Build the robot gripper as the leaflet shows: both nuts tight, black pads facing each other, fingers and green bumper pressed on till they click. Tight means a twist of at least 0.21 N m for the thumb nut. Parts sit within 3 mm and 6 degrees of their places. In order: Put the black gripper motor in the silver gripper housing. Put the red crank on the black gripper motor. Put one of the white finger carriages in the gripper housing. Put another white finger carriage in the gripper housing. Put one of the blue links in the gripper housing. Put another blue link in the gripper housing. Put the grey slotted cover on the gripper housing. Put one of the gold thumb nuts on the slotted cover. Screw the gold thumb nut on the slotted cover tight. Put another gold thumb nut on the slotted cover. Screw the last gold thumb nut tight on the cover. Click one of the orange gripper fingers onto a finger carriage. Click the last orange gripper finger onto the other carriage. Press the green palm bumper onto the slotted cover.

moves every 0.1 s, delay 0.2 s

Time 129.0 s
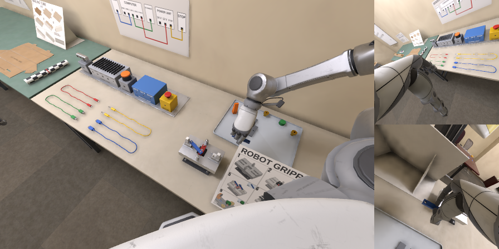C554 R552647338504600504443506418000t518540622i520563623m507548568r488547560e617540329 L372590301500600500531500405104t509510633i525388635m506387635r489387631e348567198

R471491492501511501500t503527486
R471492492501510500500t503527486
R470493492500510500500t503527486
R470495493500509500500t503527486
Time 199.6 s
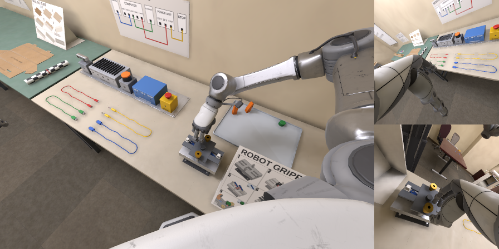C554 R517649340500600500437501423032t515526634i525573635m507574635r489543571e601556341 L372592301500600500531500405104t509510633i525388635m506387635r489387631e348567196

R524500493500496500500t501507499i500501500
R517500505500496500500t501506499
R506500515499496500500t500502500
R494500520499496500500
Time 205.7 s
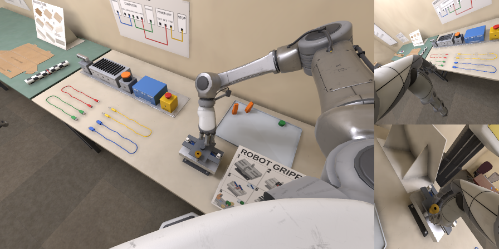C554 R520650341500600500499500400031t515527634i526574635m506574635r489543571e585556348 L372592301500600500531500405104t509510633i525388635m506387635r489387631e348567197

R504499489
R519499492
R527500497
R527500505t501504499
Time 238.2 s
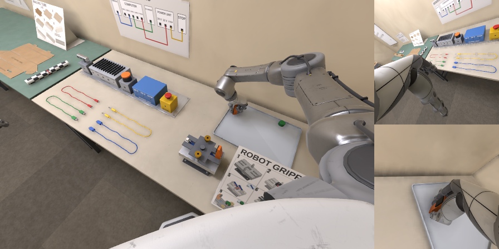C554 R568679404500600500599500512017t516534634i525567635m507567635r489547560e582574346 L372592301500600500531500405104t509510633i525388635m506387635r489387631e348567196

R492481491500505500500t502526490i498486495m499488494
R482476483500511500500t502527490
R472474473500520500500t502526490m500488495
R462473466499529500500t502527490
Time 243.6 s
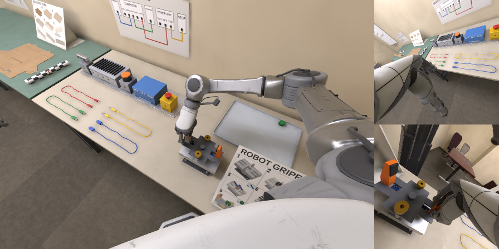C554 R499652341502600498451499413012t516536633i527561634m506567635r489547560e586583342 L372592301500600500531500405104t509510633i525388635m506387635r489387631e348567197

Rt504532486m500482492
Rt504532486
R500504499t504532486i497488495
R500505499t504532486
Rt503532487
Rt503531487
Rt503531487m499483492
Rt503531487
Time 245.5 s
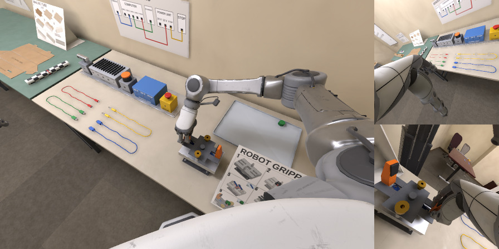C554 R499652342502600498452499412011t516536633i527561634m506567635r489547560e585583342 L372592301500600500531500405104t509510633i525388635m506387635r489387631e348567197

R500494498t504536483
R500493498t504535484i496487494
R500492498t504534484m500481491
Rt504533485i496488495m500482492
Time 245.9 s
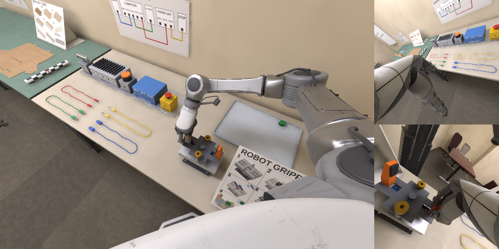C554 R500651341502600498451499413012t516536634i527561634m506567635r489547560e586582341 L372591301500600500531500405104t509510633i525388635m506387635r489387631e348567196

Rt504533486
Rt504532486
Rt504531487i496488495m500483492
Rt503530487i496489495
R500494499501499501500t503529488
R500492499501497502500t503529488m500484493
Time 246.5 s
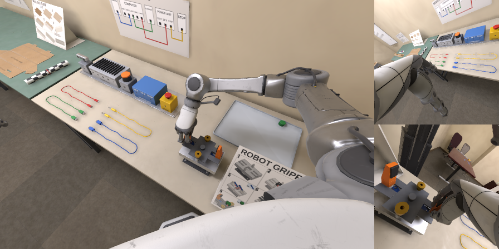C554 R500651341502600498451500413012t516536634i526562634m506567635r489547560e586582342 L372591301500600500531500405104t509510633i525388635m506387635r489387631e348567196

R500491499500495502500t503529488i497488495
R500490498500495502500t503529488m500483492
R501494498500496502500t505536483i497484493m499480490
R501499498t505538481i496483492m499479489
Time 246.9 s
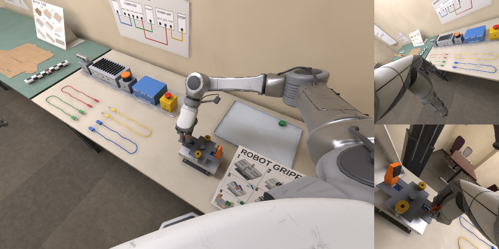C554 R500649341500600499457499410012t516536634i526562634m506567636r489547560e586581342 L372591301500600500531500405104t509510633i525388635m506387635r489387631e348567196

R501503498t505539481i496482492m500477489
R500505498t505539481
R500507499t505539481
R501506499t505536483i496487494m495478489
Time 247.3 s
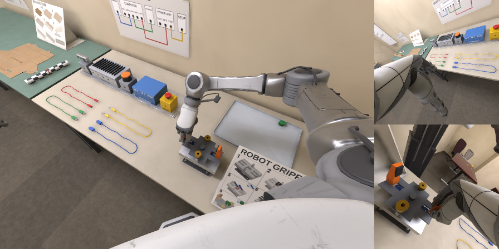C554 R500650341499600499459499409011t516536634i527560634m511567636r489547560e586582342 L372592301500600500531500405104t509510633i525388635m506387635r489387631e348567197

R501505499t505537482m495477488
R501505499t504530488i496490497m496481491
R500506499t504531487i496489496m496480490
R501506499t505530488i497491497m494481491
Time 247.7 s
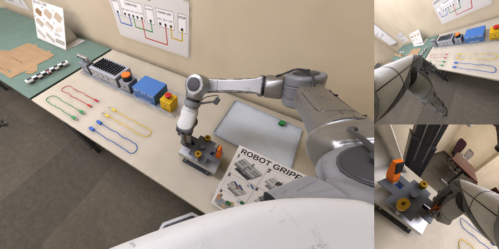C554 R500652341499600499459498409011t516536634i527560634m512567636r489547560e585583342 L372592301500600500531500405104t509510633i525388635m506387635r489387631e348567197

R501508499t505533485i497489495m497480490
R500508499t506537482i497487494m498479489
Rt505539481i496485493m499478490
Rt505540480
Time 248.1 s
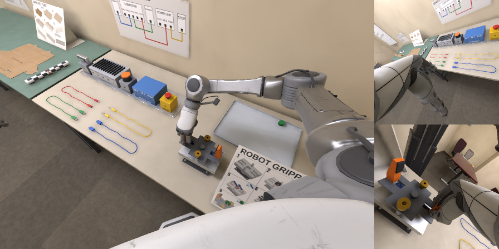C554 R500652341498600499459498409011t516536634i526560634m508567635r489547560e585584342 L372592301500600500531500405104t509510633i525388635m506387635r489387631e348567197

Rt505540480
Rt505540480i497485493
R500505500t505540480
R500502500t505540480
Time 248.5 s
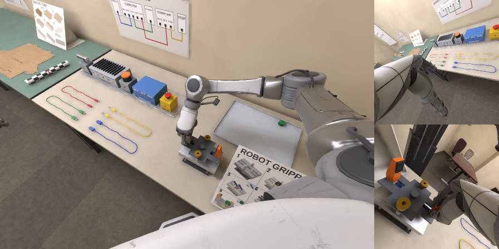C554 R500653341498600499459498409011t516536634i525559634m512567635r489547560e585584342 L372592301500600500531500405104t509510633i525388635m506387635r489387631e348567197

R501501499t502521492i497493497m496488495
R501501499t500499500i499500500m500499500
Ri499501500m501500500
R501501499m501500500
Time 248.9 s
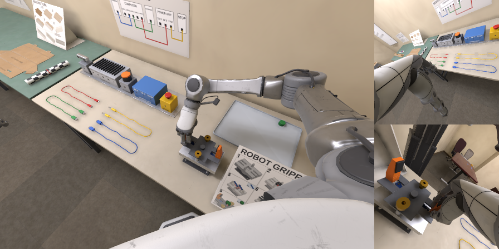C554 R500652341498600499459498409013t516535634i526560634m511568636r489547560e586583342 L372592301500600500531500405104t509510633i525388635m506387635r489387631e348567197

Rt500500499i500501500m500500499
Ri500502500m500501499
Rt499496499i500507500m500504499
Rt499493500i501514501m499507499r500498505
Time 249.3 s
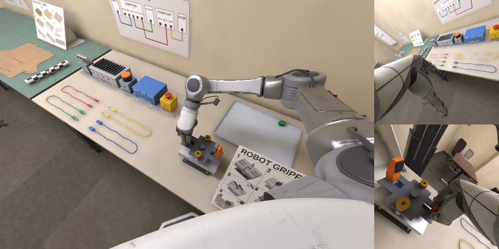C554 R500652341499600499459498409016t516533633i526560634m513569635r489547560e585583342 L372592301500600500531500405104t509510633i525388635m506387635r489387631e348567197

Rt499492501i501518502m497508500
Rt499495501i499514501m497504500r500499506
Rt500498501i499504501m496500501r500499506
Ri499498500r500499505
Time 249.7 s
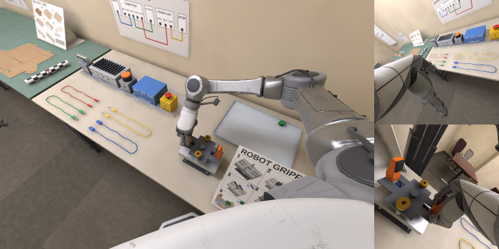C554 R500653341499600499459498409036t514525634i526578635m510577635r489545565e585584342 L372592301500600500531500405104t509510633i525388635m506387635r489387631e348567197

Ri500496500m498499500r500499504
hold
hold
hold
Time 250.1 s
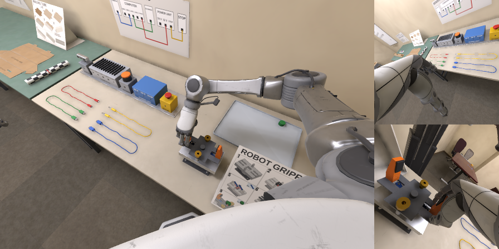C554 R500653341499600499459498409035t514525634i526576635m507576635r489544571e585584342 L372592301500600500531500405104t509510633i525388635m506387635r489387631e348567197

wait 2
R501495499
R501488499
R501476499
R502462500
R507453501500501500500
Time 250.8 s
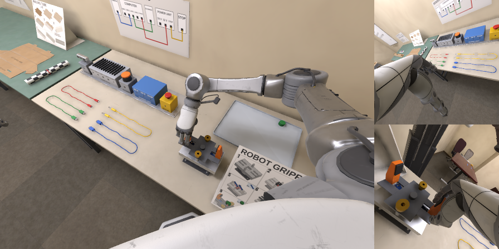C554 R500648341499600499459499409035t514525634i526576635m507576635r489544571e586581342 L372592301500600500531500405104t509510633i525388635m506387635r489387631e348567197

R514452503500503500500
R522459505500505500500t500497500i500504500m500504500
R532469508499508500500t499496499i500505500m500505500
R543482512499512500500
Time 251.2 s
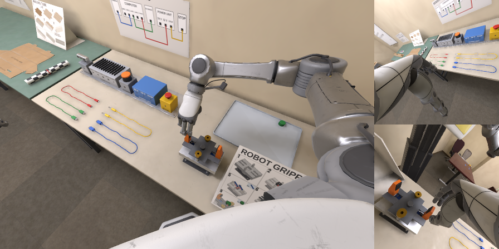C554 R505629342498600500455499411036t514525634i526576635m507577635r489544571e594570343 L372592301500600500531500405104t509510633i525388635m506387635r489387631e349567197

R553495515499517500500t500498500
R559505517500521499500
R563512518500524499500
R563515518500527500500
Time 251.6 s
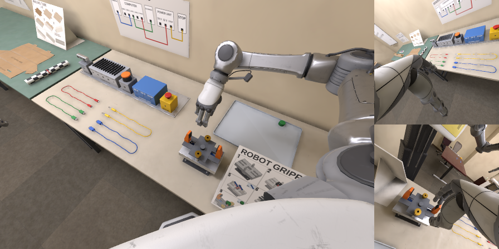C554 R525625349499600500436499423044t514521634i526581635m507581635r489544571e613563332 L372592301500600500531500405104t509510633i525388635m506387635r489387631e348567197

R564517518500529500500
R563517518501530499500
R563518518501530499500
R562520518501531500500
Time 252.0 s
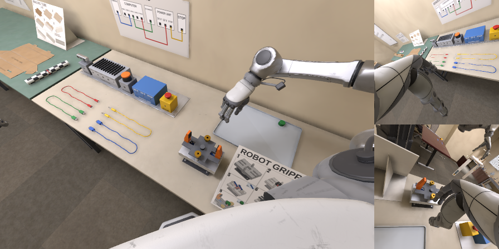C554 R551632357499600500410499456044t514521634i526581635m507581635r489544571e630557315 L372591301500600500531500405104t509510633i525388635m506387635r489387631e348567197

R561522518501531500500
R561524518501530499500
R560525517500530499500
R559526517501529499500
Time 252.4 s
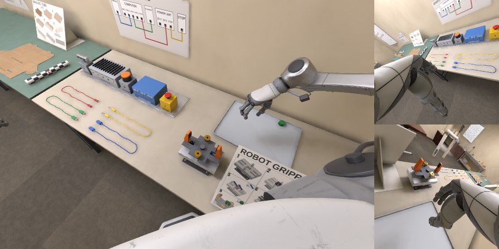C554 R577641365499600500400499499044t514521634i526581635m507581635r489544571e638552302 L372591301500600500531500405104t509510633i525388635m506387635r489387631e348567197

R559527517501527499500
R559528517501525499500
R559528518501524499500
R556528517501522499500
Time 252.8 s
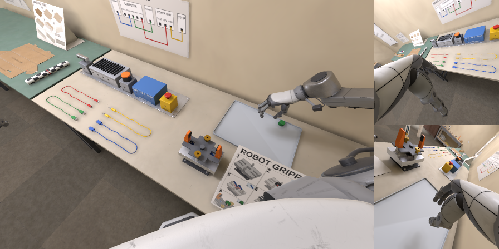C554 R602652373500600500408500538044t514521634i526581635m507581635r489544571e641556296 L372591301500600500531500405104t509510633i525388635m506387635r489387631e348567197

R553529515501519499500
R545528513501514500500
R535525510500510499500
R522521507500506499500
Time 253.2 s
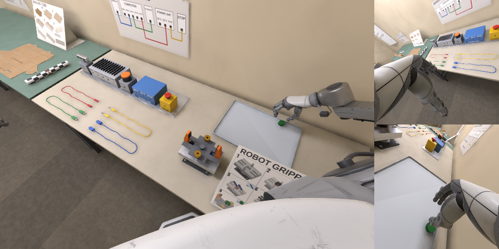C554 R625664380500600500421500562044t514521634i526581635m507581635r489544571e639568295 L372591301500600500531500405104t509510633i525388635m506387635r489387631e348567197

R509515503
R501510500
R498505499501500499500
hold
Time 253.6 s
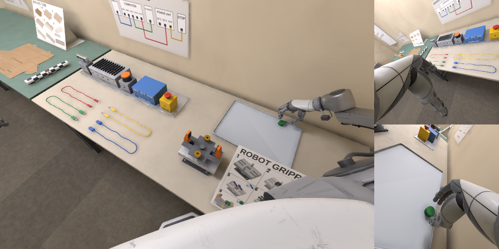C554 R632671382500600500425500566044t514521634i526581635m507581635r489544571e637576297 L372591301500600500531500405104t509510633i525388635m506387635r489387631e348567197

R499500499
hold
hold
hold
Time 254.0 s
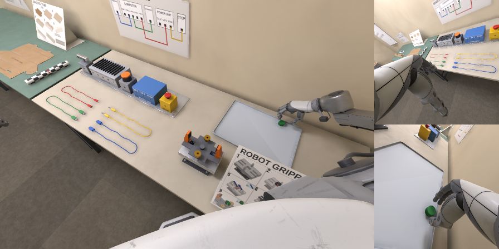C554 R632672382501600500425500566044t514521634i526581635m507581635r489544571e637576297 L372591301500600500531500405104t509510633i525388635m506387635r489387631e348567197

hold
R499498499
hold
R499498499
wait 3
R498507501
R497514503500499500500
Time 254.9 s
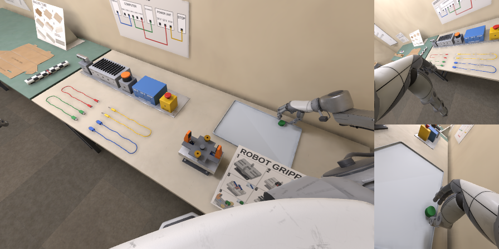C554 R631672382501600500425500566044t514521634i526581635m507581635r489544571e637576297 L372591301500600500531500405104t509510633i525388635m506387635r489387631e348567197

R497516503
R499512501t500502500i500499500m500498500
R500507499500500500500t501506500i500495500m500495500
R500503499t501509500i500492500m500492500
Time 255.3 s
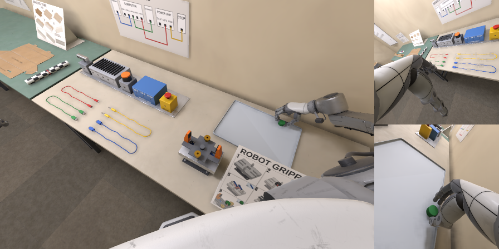C554 R630678383500600500424500565043t514521634i526581635m507581635r489544571e633582299 L372591301500600500531500405104t509510633i525388635m506387635r489387631e348567197

Rt502510500i500490500m500490500
R499499499500500500500t501504500i500496500m500495500
Rt500499500m499500500
Rt501515496i499494498m499494497r500500499
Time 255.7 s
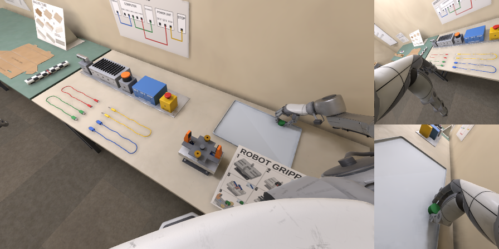C554 R630679384500600500424500565027t515529635i526572635m507572636r489544571e633583300 L372591301500600500531500405104t509510633i525388635m506387635r489387631e348567197

Rt503530489i498486496m499486494r500500497
Rt505540482i497480493m499480491
Rt504536483r500500497
Rt504535484i497479493m500481492r500500497
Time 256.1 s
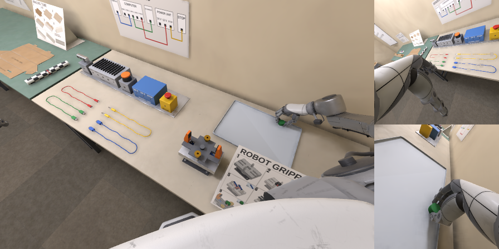C554 R630679384500600500424500565020t516534633i525571635m506570634r489544569e633583300 L372591301500600500531500405104t509510633i525388635m506387635r489387631e348567197

Rt503533485r500500497
Rt502531486i498481493m501484493r500500497
R500497499t501526490i498485495m500488495r500501497
R498491498500499500500t500522492i499488496m500490496r500501497
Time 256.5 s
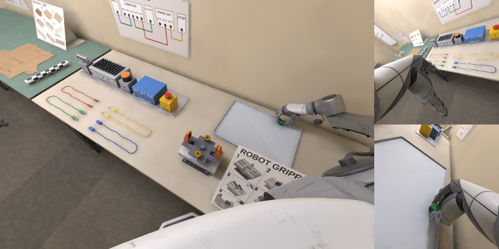C554 R630679384500600500424500565015t516536632i525568634m506567634r489544565e633583300 L372591301500600500531500405104t509510633i525388635m506387635r489387631e348567197

R494484496500498500500t500518494i499490497m500492497r500501497
R483476491500493500500t499516495i499491498m500493498
R471470486500487500500t499514496i498493498m500494498r500501498
R457467480500478500500t499513496i498494498m500495498
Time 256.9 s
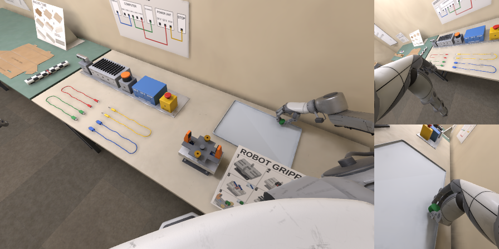C554 R627673382500600500422500562017t516535633i526568635m507568634r489545561e636577298 L372591301500600500531500405104t509510633i525388635m506387635r489387631e348567197

R447467476500470501500t498511497i499494498m500495498r500501499
R442468474499463501500t498510497i499495498m500496498
R442469473499459501500t499513496i499493498m500494498
R444470474499457501500t499515495
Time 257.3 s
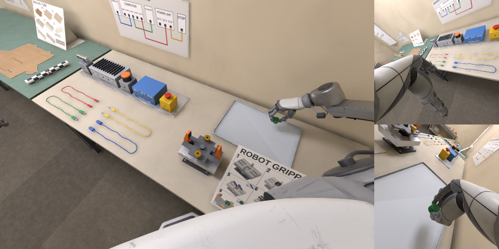C554 R607660373501600501404501526019t516534633i526569635m507568635r489546560e639564299 L372591301500600500531500405104t509510633i525388635m506387635r489387631e348567197

R446471475499456501500t499519494i498491497m499492497
R447474476498455500500t499519493i498490497m499491496
R448476476498455500500t499521493i498488497m499489496
R449477477498455500500t499521493
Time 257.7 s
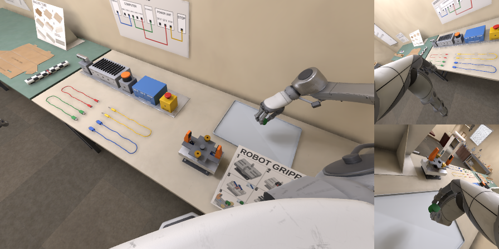C554 R584648363501600501407501464018t516534633i525569635m506568635r489546560e635559306 L372591301500600500531500405104t509510633i525388635m506387635r489387631e348567197

R449478477499455500500t499521493i498487496m500489496
R449480477499455500500t499520493i498489496m500491496
R448481477498455500500t498517495i499490497m501492497
R447482476498455500500t498515495i499492497m501493497
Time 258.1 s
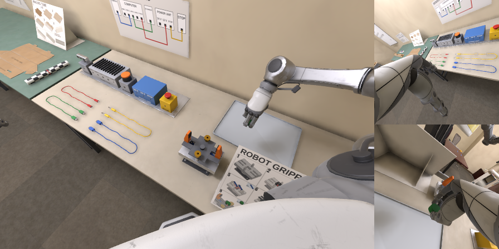C554 R563640353500600502447501415017t516534633i525568635m506567635r489546560e627561318 L372592301500600500531500405104t509510633i525388635m506387635r489387631e348567197

R445482475499455500500t498514496i499493498m500494498
R442482474499456500500t497513496m500495498e445511543
R440484473499458499500t497512496i499494498e437509543
R442491475500463499500t497512496e435504539
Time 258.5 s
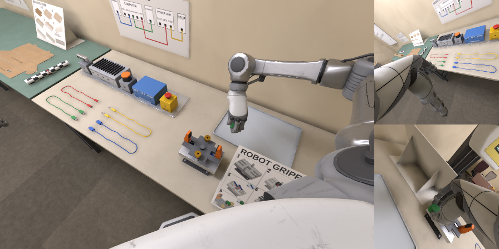C554 R541633343499600500509500400018t516534634i526568635m507568635r489546560e609566334 L372592301500600500531500405104t509510633i525388635m506387635r489387631e348567197

R449499477500470500500t497511497m500495498e436501532
R461511481499479500500t497514496i498493498m500494498
R473523486500487500500t498517495i498492498m500493497
R485532492500494501500t498518494
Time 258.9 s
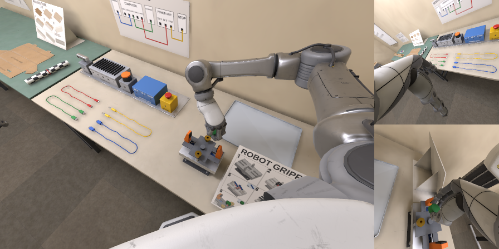C554 R520632334500600500551500414019t516533634i526568635m507568635r489546560e585568347 L372592301500600500531500405104t509510633i525388635m506387635r489387631e349567197

R494533496500497501500t498517494i498491497
R500526498t497516495
R501516499t497515495
R501508499t497515495
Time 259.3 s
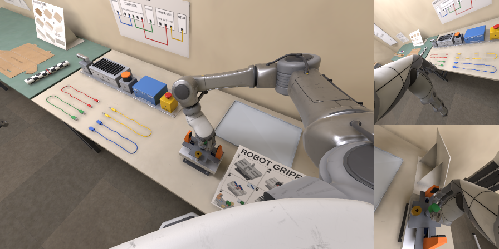C554 R515645332500600500557500418018t516534633i526569635m507568635r489546560e577575347 L372592301500600500531500405104t509510633i525388635m506387635r489387631e348567197

R501503499t497516495
Rt497517494m499492497
Rt498519494i498490497
Rt498520494m500491497
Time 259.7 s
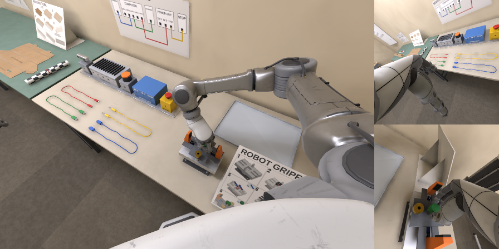C554 R515648332500600500557500418019t516533633i526569635m507569635r489546560e578577347 L372592301500600500531500405104t509510633i525388635m506387635r489387631e348567197

Rt498522493i498488497m500490497
Rt498522492m500490496
Rt498521493i498488496
R502500500t497519494i498489496m501491496
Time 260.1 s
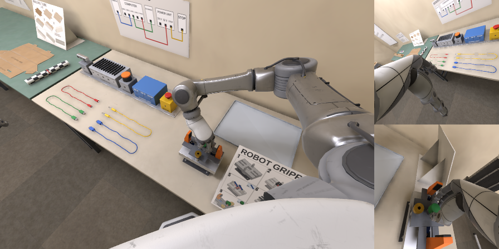C554 R515648332500600500557500418021t516533634i526570636m506569635r489546560e578577347 L372592301500600500531500405104t509510633i525388635m506387635r489387631e348567197

R503500500t497517495i498490497
Rt497517495m501492497
Rt497518494m500491497
Rt497519494
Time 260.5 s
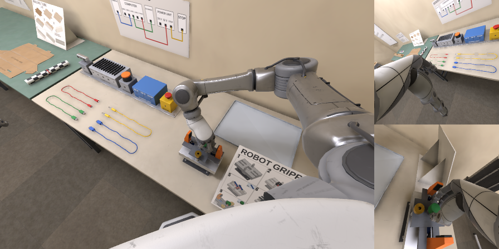C554 R516648332500600500557500418022t515532634i527570635m507570635r489546560e578577347 L372592301500600500531500405104t509510633i525388635m506387635r489387631e348567197

Rt497518495
R500501499498500499500t499528490i497485495m500486494r500500501
R499503499496500498500t501538483i496479492m499481491
R499505499496500497500t501539482
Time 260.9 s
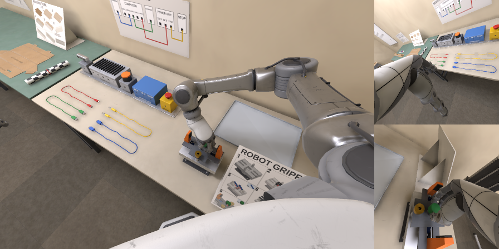C554 R515648332501600499557499418022t516532634i527570635m506570635r489546560e577577347 L372592301500600500531500405104t509510633i525388635m506387635r489387631e348567197

R500505500t501539482m500481491
R501505500t501538483i495479492r500500499
R502505499t501537483m500480491
R502505499t501537483m499480491
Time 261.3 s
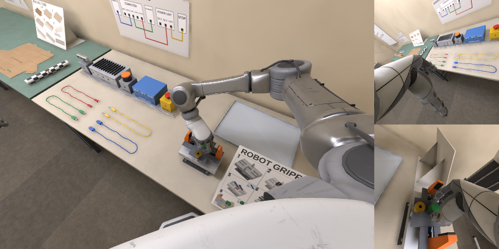C554 R515650332503600495557494418021t516533634i528570635m507570635r489546561e575579347 L372592301500600500531500405104t509510633i525388635m506387635r489387631e349567197

R501505499t501536483m499481491
R501506499t500536484i496479492
R501506499t500535485
R501506499t500536484
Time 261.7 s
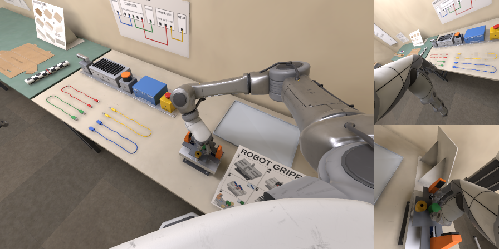C554 R515653332503600496557494418021t516533634i526570635m505569635r489546560e575580347 L372592301500600500531500405104t509510633i525388635m506387635r489387631e348567197

R501507499t501537484
R501509499t501537483
R501509499t501538483i496478492
Rt505539482i496480493
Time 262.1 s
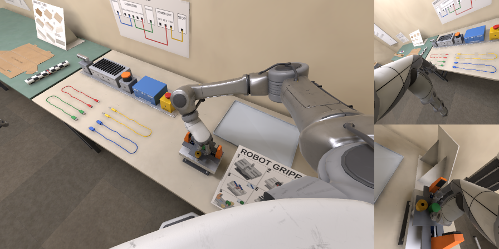C554 R515654332503600496557494418020t516533634i527570635m505569635r489546560e574581347 L372592301500600500531500405104t509510633i525388635m506387635r489387631e348567197

R501500500t505539482
R501500499t505539482m500481491
Rt505539482
Rt505538482
Rt505538482
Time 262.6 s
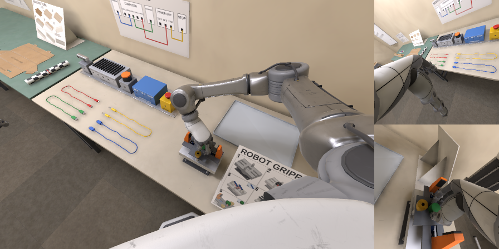C554 R515653332503600495557494418020t516533634i527570635m505569635r489546560e574580347 L372592301500600500531500405104t509510633i525388635m506387635r489387631e348567197

Rt505539482
R501499499t505539482
Rt504538482
Rt504539482
Rt504539482
Rt503528489i497485495m501486494
R501500499t501509498i499496499m501496499
R501501498t500499500i500501500m500501500
hold
Ri500501500
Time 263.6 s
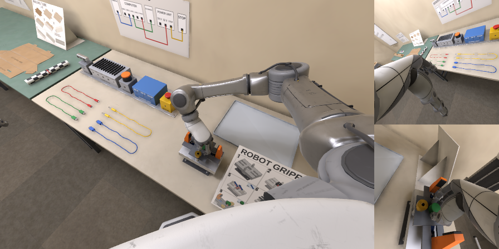C554 R515653332503600496557494418022t516532634i526571635m504570635r489546560e575580347 L372592301500600500531500405104t509510633i525388635m506387635r489387631e348567197

Rt500500499m500501500
Rt500498500i500503500m500503500
Rt499492500i499507500m500508500r500499504
Rt498490500i499509499m502509500r500499506
Rt498489501i499504500m502505501r500499506
